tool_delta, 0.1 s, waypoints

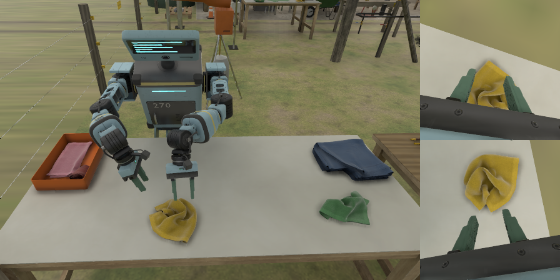R -245 725 723, 35 94 -1, 1 -1 -100, 44. L -87 730 665, 6 88 -47, -99 0 -14, 50. Base. Camera 931, 1 58 81, 100 -1 0

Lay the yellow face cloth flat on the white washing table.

R495500515500500500500 L492501514501500499500 B500500500
